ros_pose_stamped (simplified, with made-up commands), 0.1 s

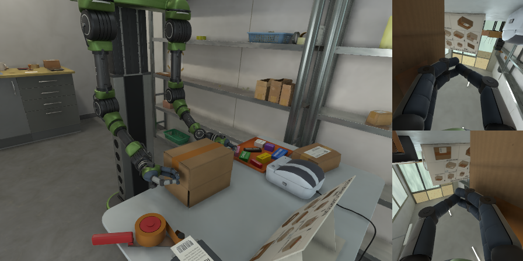R 580 -189 147, 93 36 0, -36 93 0, 0, tips 0 -4 144, 12 4 146, -12 6 146. L 579 172 147, 94 -35 0, 35 94 0, 0, tips 0 4 143, 12 -6 146, -12 -3 145. Base. Camera 1148 -639 666, -66 64 -39, 68 73 4
right_pose: {position: {x: 0.5802, y: -0.1890, z: 0.1466}, orientation: {x: -0.130, y: 0.694, z: 0.131, w: 0.696}}
right_gripper: {position: 0.0000}
right_thumb: {thumb_x: 0.0000, thumb_y: -0.0037, thumb_z: 0.1442}
right_index: {index_x: 0.0115, index_y: 0.0040, index_z: 0.1464}
right_middle: {middle_x: -0.0115, middle_y: 0.0056, middle_z: 0.1456}
left_pose: {position: {x: 0.5785, y: 0.1723, z: 0.1468}, orientation: {x: 0.127, y: 0.696, z: -0.127, w: 0.695}}
left_gripper: {position: 0.0000}
left_thumb: {thumb_x: 0.0000, thumb_y: 0.0044, thumb_z: 0.1428}
left_index: {index_x: 0.0115, index_y: -0.0058, index_z: 0.1463}
left_middle: {middle_x: -0.0115, middle_y: -0.0031, middle_z: 0.1455}
base: {forward: 0.0000, left: 0.0000, turn_left: 0.000}

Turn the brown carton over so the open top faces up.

right_pose: {position: {x: 0.5790, y: -0.1719, z: 0.1416}, orientation: {x: -0.131, y: 0.694, z: 0.131, w: 0.695}}
right_thumb: {thumb_x: 0.0000, thumb_y: -0.0034, thumb_z: 0.1443}
right_index: {index_x: 0.0115, index_y: 0.0022, index_z: 0.1453}
right_middle: {middle_x: -0.0115, middle_y: 0.0058, middle_z: 0.1459}
left_pose: {position: {x: 0.5771, y: 0.1527, z: 0.1414}, orientation: {x: 0.128, y: 0.696, z: -0.127, w: 0.695}}
left_thumb: {thumb_x: 0.0000, thumb_y: 0.0046, thumb_z: 0.1437}
left_index: {index_x: 0.0115, index_y: -0.0052, index_z: 0.1461}
left_middle: {middle_x: -0.0115, middle_y: -0.0030, middle_z: 0.1456}
base: {forward: 0.0000, left: -0.0002, turn_left: 0.000}
